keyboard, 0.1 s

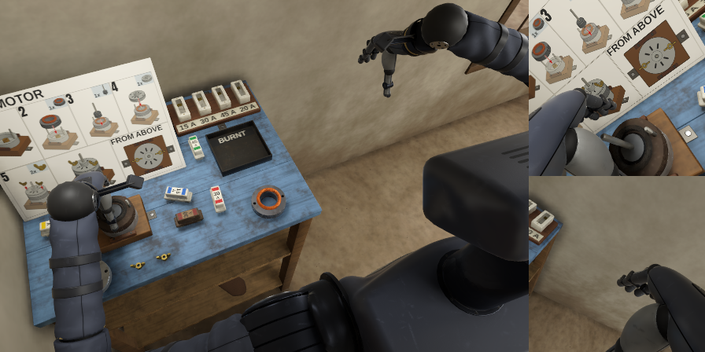R 278 572 649, 0 100 0, -32 0 95, 96, tips 15 -12 123, 21 106 124, 4 106 125, -13 107 122, -28 104 102. L -328 730 380, 0 100 0, 41 0 -91, 96, tips 15 13 123, 21 -107 124, 4 -107 125, -12 -107 121, -28 -105 102. Base. Camera 844, 3 84 54, 100 -3 0

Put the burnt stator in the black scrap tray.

L> f9 w1
